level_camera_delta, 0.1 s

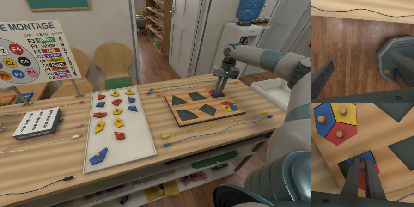R 397 505 688, 0 100 0, -96 0 29, 12. L -522 328 12, 0 100 0, 88 0 48, 128. Base. Head -29 41. Camera 556, 0 66 75, 100 0 0

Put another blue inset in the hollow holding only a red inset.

R500503501500500500495 L500500500500500500500 B500500500
